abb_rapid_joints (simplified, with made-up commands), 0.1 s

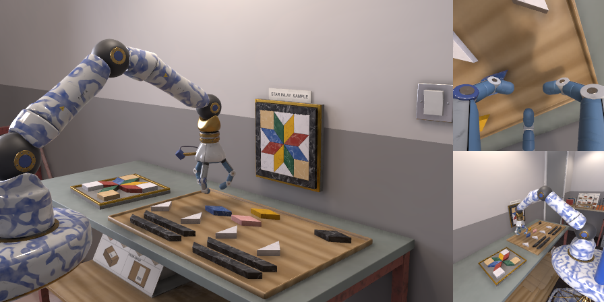R joints -4 46 -12 79 10 56 -38, 612 -32 55, 0 0 -100, 88 47 0, 50, tips 0 -33 134, 28 16 134, -28 17 134. Torso joints 538. Base. Camera -325 -1110 491, 67 71 -22, 73 -69 -2
MoveAbsJ [-3.9,46.1,-11.7,78.8,10.0,56.4,-37.8], v10, fine, tool0;
g_MoveTo 49.6;
Set_thumb [0.0,-33.1,134.2];
Set_index [28.3,16.2,133.9];
Set_middle [-28.2,16.5,133.7];
Set_torso [538.2];
Set_base [0.0,0.0,0.0];

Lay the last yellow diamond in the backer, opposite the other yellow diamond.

MoveAbsJ [1.2,49.1,-13.0,74.0,11.2,57.9,-37.8], v400, fine, tool0;
g_MoveTo 49.8;
Set_thumb [0.0,-33.6,134.8];
Set_index [28.7,15.8,134.0];
Set_middle [-28.4,16.7,133.8];
Set_base [-0.1,-0.1,0.0];
